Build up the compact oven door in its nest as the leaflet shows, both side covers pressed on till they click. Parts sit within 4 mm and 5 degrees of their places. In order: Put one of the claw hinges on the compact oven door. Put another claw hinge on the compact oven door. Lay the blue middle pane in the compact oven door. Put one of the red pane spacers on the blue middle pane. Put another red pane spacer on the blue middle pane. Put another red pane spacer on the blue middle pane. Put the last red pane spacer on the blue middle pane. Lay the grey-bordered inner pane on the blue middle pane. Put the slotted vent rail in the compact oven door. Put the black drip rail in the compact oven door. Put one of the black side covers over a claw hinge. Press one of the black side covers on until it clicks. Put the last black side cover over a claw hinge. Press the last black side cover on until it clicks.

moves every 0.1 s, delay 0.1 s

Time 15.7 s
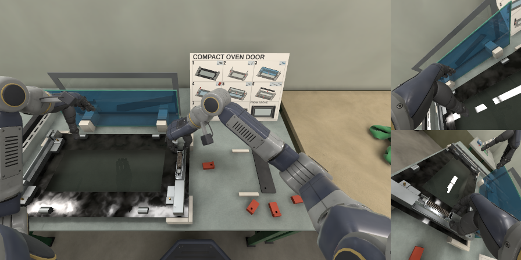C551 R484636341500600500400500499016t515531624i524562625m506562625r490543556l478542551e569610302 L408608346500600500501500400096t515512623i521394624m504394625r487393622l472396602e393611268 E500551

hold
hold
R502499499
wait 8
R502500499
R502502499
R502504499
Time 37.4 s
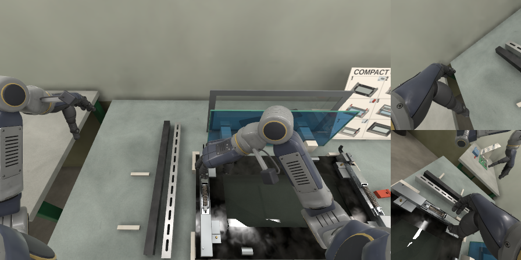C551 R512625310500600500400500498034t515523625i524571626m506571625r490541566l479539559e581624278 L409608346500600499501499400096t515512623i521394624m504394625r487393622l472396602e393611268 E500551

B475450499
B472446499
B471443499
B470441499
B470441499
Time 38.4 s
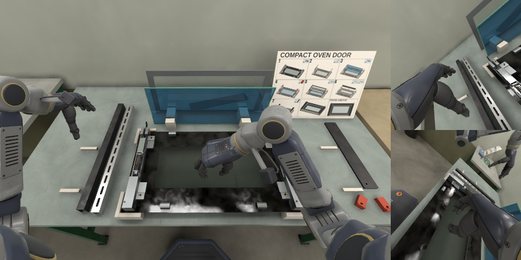C551 R511625311499600500400499498034t515523625i524571626m506571625r490541566l479539559e578624279 L408608347499600500501500400096t515512623i521394624m504394625r487393622l472396602e390611269 E500551

B485471500
B490480500
B495490500
hold
hold
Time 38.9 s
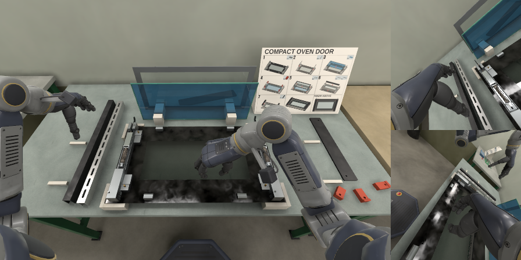C551 R511625311499600500400499498034t515523625i524571626m506571625r490541566l479539559e580624278 L408608347499600500501500400096t515512623i521394624m504394625r487393622l472396602e392611269 E500551

hold
R501499498
hold
hold
hold
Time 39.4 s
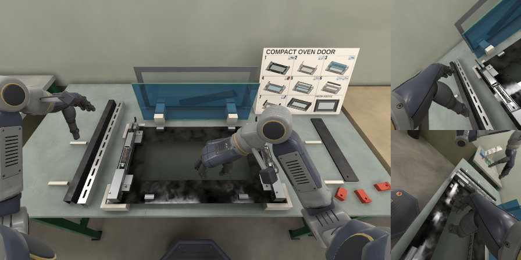C551 R511625311500600500400500498034t515523625i524571626m506571625r490541566l479539559e581624278 L408608346500600500501500400096t515512623i521394624m504394625r487393622l472396602e393611268 E500551

hold
hold
Lr500502500
Li501500500m501500500r500520501l501508504
Li502500500r501551487l503537506
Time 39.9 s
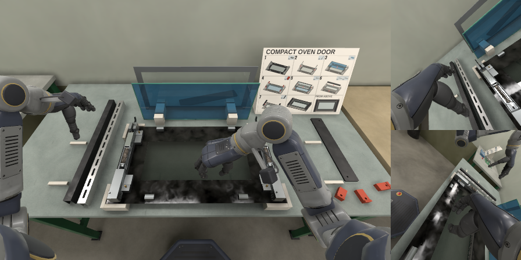C551 R512625311500600500400500498034t515523625i524571626m506571625r490541566l479539559e581624278 L408608346500600500501500400096t515512623i521394624m504394625r488395622l472396602e393611268 E500551

Li502500500m502500500r502562457l507561486
Lr502541448l506553460
Lr502515463l505526456
Ll501504474
Lr500500498
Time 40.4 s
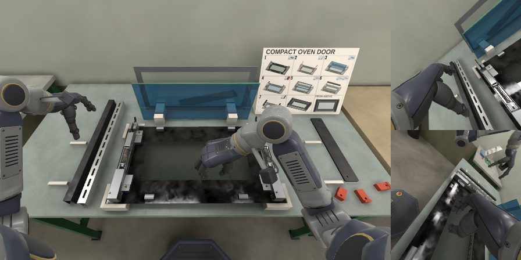C551 R512625311500600500400500498034t515523625i524571626m506571625r490541566l479539559e581624278 L408608346500600500501500400096t515512623i523394624m506394625r490460571l479462567e393611268 E500551

R501499500500501500500t500504500i500496500m500496500 L502499500t500496501i501507501m500504500r500499496l500499495
R502497507500504500500t500508499i499495499m500496499 L507498504t500488501i501515501m500512500
R504494517500509500500t500503500i500497500m500497500 L514497509i500514501m500512500l500500497
R506490529500516500500t500508498i500495499m500496499 L522496516t500487500i500511500m500512500
R508487538500521500500t500498500i501500500m500500501 L529494521t500488500i500511500m500512500
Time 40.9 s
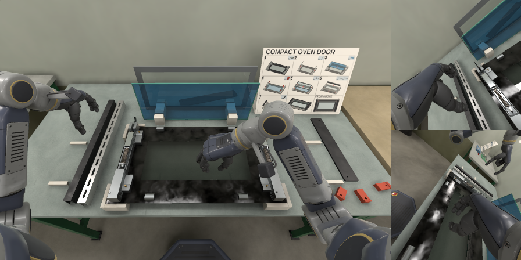C551 R513622319500600499401500512023t515529624i524567625m506567625r490541566l479539559e582622281 L414607351500600500501500400075t515499624i524411626m506407625r490460566l479461560e394609273 E500551

R509485544501524500500i500501500m500501500 L534493525t500487500i500511500m500512500
R510484548501526500500 L536493527t500487500i500511500m500512500
R510483549501526500500 L537492528t500489500i500512500m500512500
R510483548500527500500e502480523 L538492528t500490500i500511500m500512500e513483532
R510483548500527500500 L538493528t500491500i500506500m500510500e515482531
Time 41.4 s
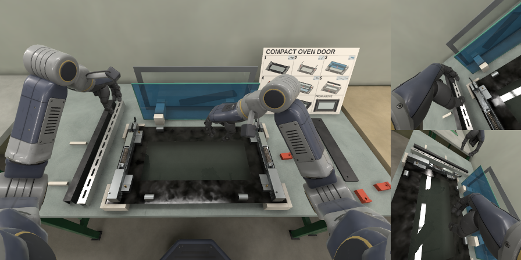C551 R517615342500600500415500552026t515526624i524567625m506568625r490541566l479539559e582616290 L431604365499600499501499400041t515482624i524427626m506424625r490460566l479461560e398604287 E500551

R510483548501527500500 L538493528t500496500i500504500m500505500e519483531
R509483549501527500500 L538492528t500497500m500503500e522483530
R509484549501526500500 L538492528t500501500e523482528
R509484549501526499500 L538493528t500494499i499504499m500504499r500500499l500500499
R510483548501527499500 L537493528t500498500i500500499m500501500r499500500l501500500
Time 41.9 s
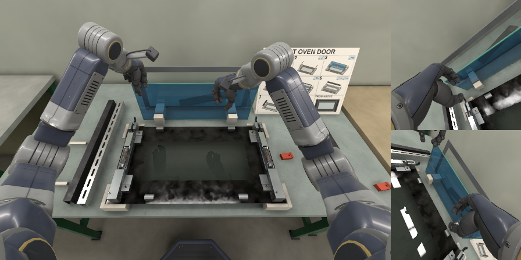C551 R522605372500600500455500589026t515526624i524567625m506568625r490541566l479539559e579601306 L453600382499600499501499400027t515475624i524434626m506433625r490460566l479461559e411591306 E500551

R510483548501527500500 L535495526i500499500m500499500l501500500
R509485547501526500500 L532499523501499499500r500500501l500500501
R507495538500521499500 L524507518
R505507527500516499500 L516513512
R503516514501509499500e495499502 L508516505
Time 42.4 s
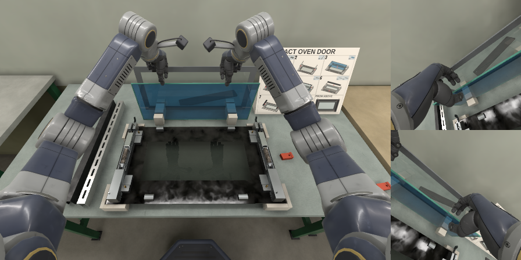C551 R526600393500600499494501600026t515526624i524567625m506568625r490541566l479539559e571590314 L467601394500600500502500400026t515474624i524433625m506432625r490460566l479461560e422586313 E500551

R501520503 L503517500
R500519498 L500516498
R500515498 L500513498
R500508499 L500507499
hold
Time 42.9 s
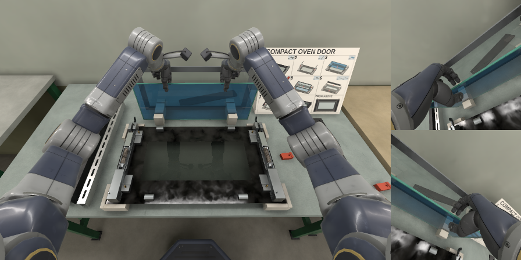C551 R526610396500600500499500600026t515526624i524567625m506568625r490541566l479539559e570593313 L469610395500600500502500400027t515474624i524433625m506432625r490460566l479461560e424591312 E500551

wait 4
R500499498 L499498498
hold
hold
L500499498
R500499499
Rt500503500i500496500m500496500 Lt500495500i500505500m500504500
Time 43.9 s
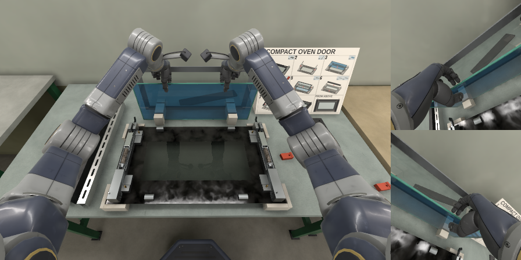C551 R526610396500600500498500600026t515526624i524567625m506568625r490541566l479539559e570593313 L469609395500600500502500400027t515474624i524433625m506432625r490460566l479461560e424591312 E500551

Rt500504500 Lm500505500
Ri500495500m500495500 Lt500495500i500506500m500505500
Rt500503500i500495500m500495500 Lt500496500i500506500m500505500
Rt500503500i500495500m500495500 Lt500496500i500506500m500505500
Rt500503500i500495500m500495500 Lt500496500i500506500m500505500
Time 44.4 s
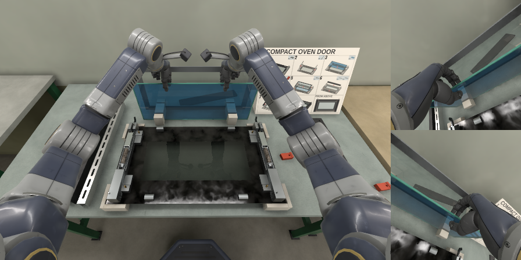C551 R526609396500600500498500600016t515531624i524561625m506561625r490541566l479539559e570593313 L469609395500600500502500400013t515468624i524440626m506439625r490460566l479461560e424591312 E500551

Rt500503500i500495500m500495500 Lt500496500i500506500m500505500
Rt500503500i500495500m500495500 Lt500495500i500506500m500505500
Rt500503500i500495500m500495500 Lt500495500i500505500m500505500
Rt500504500i500495500m500495500 Lt500499500i500502499m500505500
Ri500496500m500496500 Lt501488495i498508496m500505497r500500498l500500498
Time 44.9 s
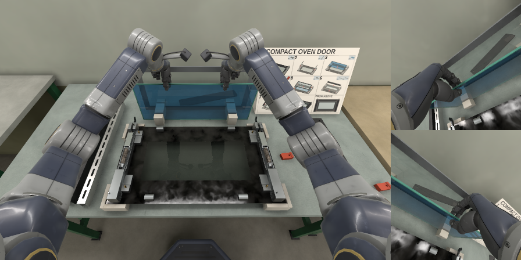C551 R526609396500600500498500600004t515535624i524554626m506554625r490541566l479539559e570593313 L469609395500600500502500400001t515463625i524447627m506446626r490460566l479461560e424591312 E500551

Rt500505499i499497499m500498499 Lt503475488i496514493m499510493r500500497l501500497
Rt501518493i497492496m499493495r500500498l500501498 Lt504465482i495517492m499514491r500500497
Rt503530486i496486493m499487492r500500497l501500497 Li495516492m499512493r500500497l501499497
Rt504533483i496485492m499486491l501500497 Lr500500497
Ri496484493m500485492r500500497l501500497 Lr500500497l500500498
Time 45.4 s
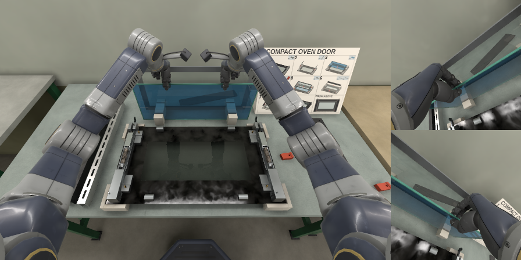C551 R526610396500600500498500600000t515538624i524551625m503551624r490541563l479539557e570593313 L469609395500600500502500400000t515462624i525449626m504449624r490460562l479460556e424591312 E500551

Rm502486492r500500497 Lr500500497l500500498
Ri493485493l500500498
Rr500500497l500500498 Lt504467483i494517491r500499497l500499498
R499497499 L500497498
R499491498i494484492r500501497l500501498 L500491498l500499498
R500482498 L500482499m502512492r500499498l500499498e500487505
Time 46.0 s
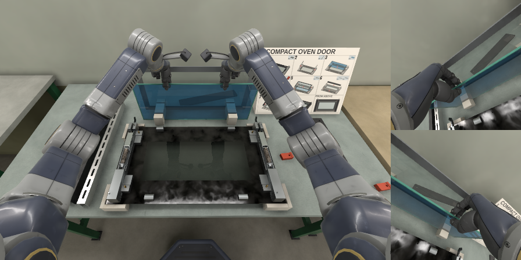C551 R526609396500600500499500600000t516538624i526550625m506551624r490540559l479539553e570593313 L469609394500600500502500400000t515461624i523448626m503448624r490459558l479460553e424591312 E500551

R500470498 L500470498
R500462497r499501499l500501499 L499462497
R501458494 L499458494i496518491m504513492r499498499
R501457488 L499457488
R501471471r500501499l500501499e508493500 L499471471
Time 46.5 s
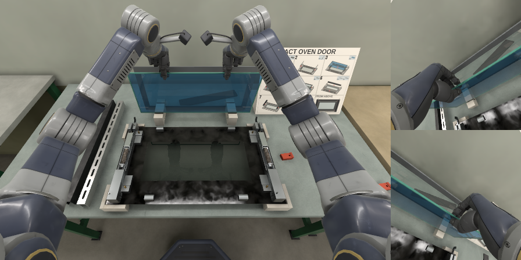C551 R526593394500600500498500600000t515538624i520551625m506551625r490542557l478541551e569583317 L469593393500600500502500400000t514461624i524449625m502448624r490458556l478459551e424580315 E500551

R501489454e515510492 L500488454e485508493
R501499446e515519489 L500498446e483516489
R501499445e512518489 L499499445e486516489
R501500445e509517489 L499500445e487514490
R501500446e513510490 L499500446e480503491
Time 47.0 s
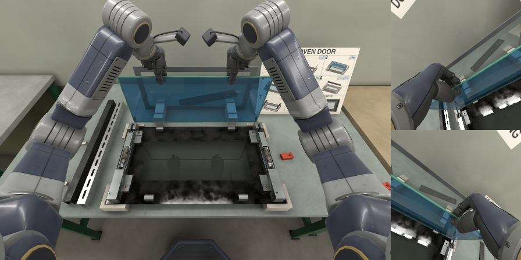C551 R526588370500600501498499600000t515538623i520551625m506551625r490543556l478542551e576591312 L469588369500600501502501400000t515461624i524449625m503448624r490457556l478458551e416587310 E500551

R501500446e522499491 L499500446e474491491
R501500446t503531484r500501500e527489492 L499500446t503468483i494519490m502513493e472482492
R501500445e530480493 L500500445e472477492
R501500445e531471493 L500500445m501512493e475473493
R501500447e529465493 L500500447m497509495e478469493
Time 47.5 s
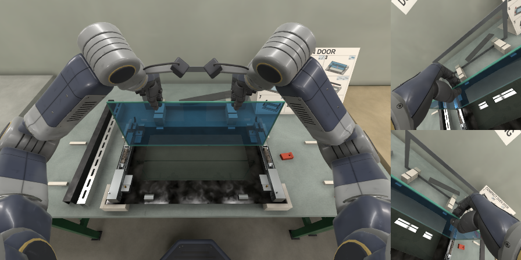C551 R527589341500600501498499600000t515538623i520551625m506551625r490543556l478542551e590584308 L469589340500600501502501400000t516461624i524448626m509448624r490457556l478458551e403578306 E500551

R501500449e523464494 L500500449e481466494
R501500455e518467495 L500499455e486464495
R501500464e512471496 L499500463e490467495
R501501475e507479497 L499501475t502469484i494520490m497511494e494477495
R501502484e505486497 L499502484e497487496
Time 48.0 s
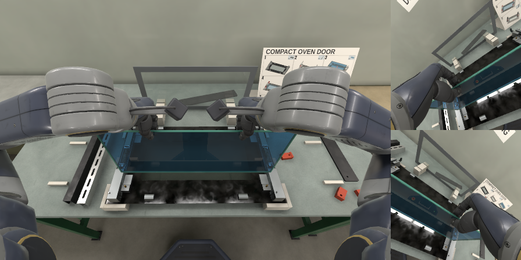C551 R527590320500600501498499600000t515538623i520551625m506551625r490543556l478542551e598570306 L470590319500600501502501400000t516460623i524448626m508447624r490457556l478458551e397563304 E500551

R501501492e504494498 Le497494497
Rt502531485e502499499 L499499497m499513493
hold
hold
R502502501e507502495 L500501501m504514492e497497496
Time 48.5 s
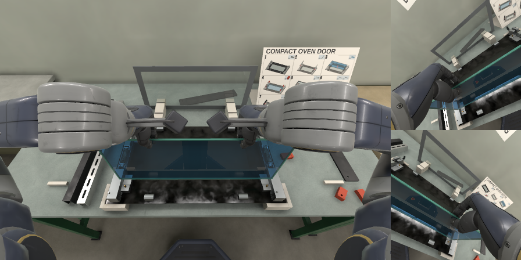C551 R527590316500600500498500600000t515538624i520551625m506551625r490543556l478542551e599565306 L470590315500600500502500400000t515461623i524448626m501448624r490457556l478458551e396559303 E500551

R502507503500500500500e510500491 L500506503e495496494
R502512503e512496489 L500512502e494494493
R501516501e512493489 L500516500i494521489m501513493e492492492
R501515499e509494491 L499514499e495493493
R500512498e507496493 L499511499e497496495
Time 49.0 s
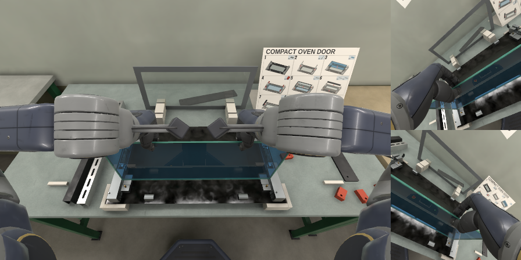C551 R527596317500600500498500600000t515538624i520551625m506551625r490543556l478542551e603564302 L470596316500600500502500400000t516460623i524448626m505447624r490457556l478458551e394556300 E500551

R500507501498500500500e506495494 L499507501498500500500e497498496
R501504505496501500500e505493495 L499504505496500500500e497500496
R501502512492501500500t501531484e505491495 L499502512492500500500
R501503519488500500500e502496497 L500502519489500500500
R501506528485500500500 L500505529485499500500
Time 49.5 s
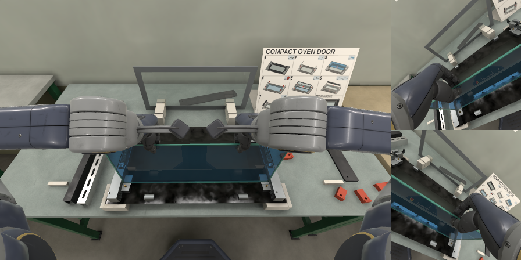C551 R527600320500600494498506600000t515538624i520551625m506551625r490543556l478542551e605560300 L470600318500600494501494400000t516460623i524448626m505447624r490457556l478458551e392556299 E500551

R502510535483500500500 L500509536482500500500
R502515538482500500500e489509511 L500513539483500499500
R502518538484501500500e486507513 L500517538485500499500
R501522536487501500500e484510514 L500521536487500500500t501470484m500512493
R501526533489500500500e484514513 L500525533488500500500
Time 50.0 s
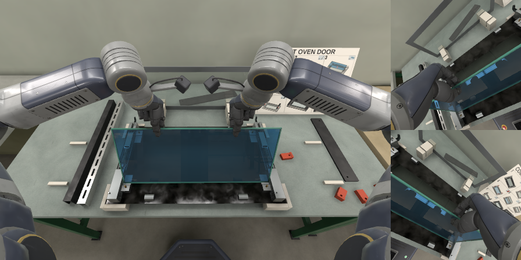C551 R527607339500593463498537593000t514538623i520551625m506551625r490543556l478542551e599564305 L470607338500593463502463407000t515460623i524448626m505447625r490457556l478458551e398562304 E500551

R502530530489500500500e484514512 L499528531489500500500
R502532529490500500500t501529485m499484490e482514512 L499531529490500500500t502471485m502515491
R502535526491500500500e480516512 L499533527491500500500
R502537523491500500500e478520511 L499535524491500500500i494523488m501515492
R502538519491501500500 L500537520491500500500t501472486m498511494e523523509
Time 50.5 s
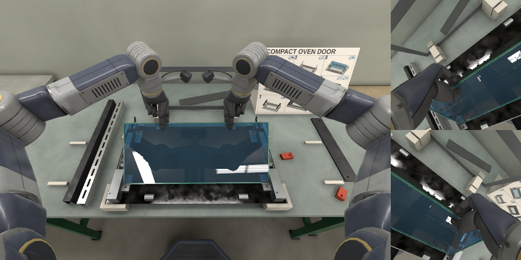C551 R527622355500584445498555584000t514539623i520552626m506552625r490543556l478542551e589572312 L469622353500583445502445417000t516459623i524447626m509447625r490457556l478458551e409570311 E500551

R502538516492501500500 L500536515492499500500e523522508
R501531510494500500500t500528486i498480490 L500529510495499500500e518515506
R501522505497500499500 L500521506497500499500e513510504
R501512502499500499500i498481491 L500511502
Ri496484493m499483489
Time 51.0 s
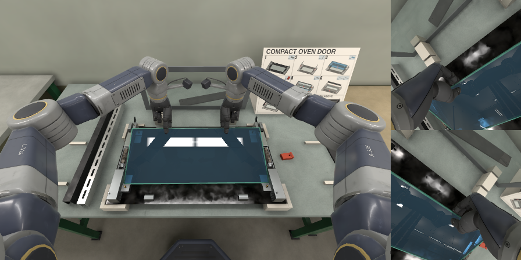C551 R527638361500575434499566575000t515539623i524553626m506552626r490543556l478542551e579578315 L469637360501575434502434425000t515459623i524445626m508446626r490457556l478458551e417577314 E500551

L500500499502500500500i494524489m497513493
Rt500528487i497482492
R501501499i496483493
R501506499 L500504500t502473487i493526487m498514492
R500512499501500501500 L500510500501501500500
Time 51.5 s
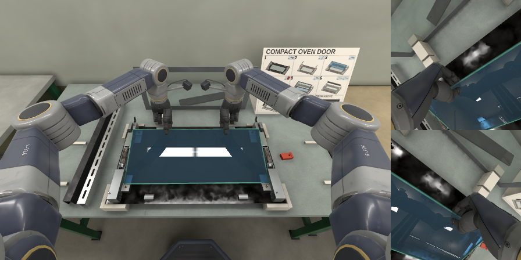C551 R527638361500575434499566575000t515539623i525554626m506552626r490543556l478542551e579578315 L469638360501575434503434425000t515459623i525444627m507445626r490457556l478458551e417577314 E500551

R499517500499499501500i494488495 L500515501499501500500
R499518500498499501500 L500516502498501500500
R499516500499499501500i492484494 L500514502499500499500t502474487i494526488m498515491
R500513499500499501500t499527487i493480492m499482488 L500510501500500499500
R500511499500499500500i494478491 L500508500t502474488m499516490
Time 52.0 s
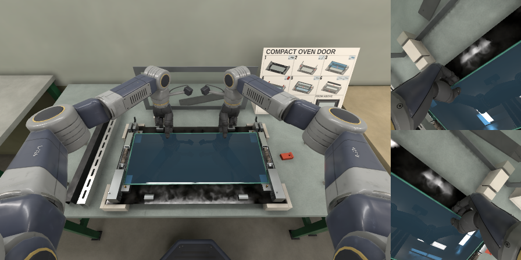C551 R527646362500572430499570572001t515539623i526557627m506553626r490543556l478542551e575581316 L469646360500571430502430429000t515459623i524443627m505445626r490457556l478458551e422581315 E500551

R501509499500499500500i494476490 L500506500501500500500m502518489
R501506499t501526488i495475489 L500503500i494528487m500517490
Ri497473487 L500501500m497514491
Rt501527487i496480491 Lm498515491
Rt500528487i494482492
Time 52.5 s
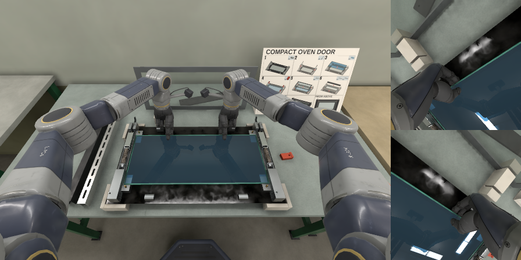C551 R527649362500570428499572570001t515538623i526556627m505552626r490543556l478542551e572583317 L469648361500570428503428430001t515460623i524442627m508445626r490457556l478458551e425582316 E500551

R500504498t500522491i495487495m500487492 L500502499t501480491i496521491m496511493
Rt500508498i498495499m500496498 Lt500493498i499508498m499503498
R501503498502500501500t501499500i501500500m500501500 L501501499t500501500i499499500m501499500
Rt501498500i501502500m501502500 Lt499501500i495497500m501497500
Rt500497500i500504500m500504500 Lt499503500i498496500m501497500
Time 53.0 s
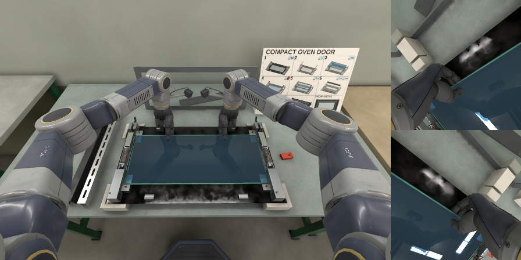C551 R527649362500570429499571570003t515537623i526556627m505553626r490543556l478542551e573583317 L469648361500570428503428430002t516461623i526442627m509445626r490457556l478458551e425582316 E500551

Rt500496500i500505500m500506500 Lt500504500i500495500m501495499
Rt500492501i501511500m500513499r500498503l500498504 L500501500t499509501i500492499m500489499r500502504l500500503
R500503503503500500500t500491501i500510499m501514499r500499503l500499503 L500501504503500499500t499511502i499492499m498489499r500501504l500501503
R500502509505500500500t500492501i499509499m501516500r500498506l501498506 L500501509505500499500t499510502i499493499m498488501r500502507l501502506
R500501512506500500500t500497501i499508500m502517502r500499504l501499503 L499500512506500500500t500501501m498489502r500500504
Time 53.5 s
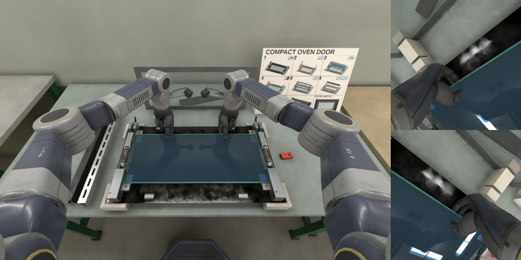C551 R527649363500572431498569572013t515529623i525560624m505554622r490542558l478540553e574583317 L469648363500572431502431428015t515469624i524437625m508442623r490458559l478459553e423582316 E500551

R500499512507501500500t500503501i498507502m502516504 L499498512507500500500t500497500i500498500m498490502r500500504l500500503
R500492509509501500500t500505501m502516505r500500502l500500502 L499491509509500500500m498491502r500500502l500500502e489492498
R500483504512500500500t500505500m502514505r500500502 L500483504512500500500i500503500m498493502r500500502e481489496
R500475499515500500500i501498500r500500502e526489492 L500475499515500500500t500499500i501504500m500502501e474487491
R500470494517500501500i501495500m499494500r500500502l501500502e529487489 L500470493518500500500m501506500r500501501l501500501
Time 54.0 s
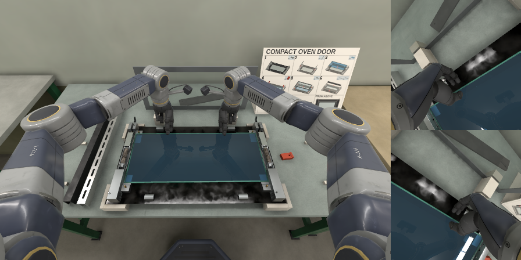C551 R527645368500582443499557582026t515530625i522568626m508572626r490541563l478539558e579581314 L469645367500582443502443418022t515470624i523434625m505430625r490459564l478460558e418579314 E500551

R500468488518500501500m498490499 L500468487518500500500r500501501
R500470483518500500500i500497500m499491499 L499470483517500500500m501504500
R500473484516500500500m500495499r500499501 L500473484516500499500r500500501
R500477486514500500500 L500477486514500499500
R500482490510500500500 L500482490510500500500
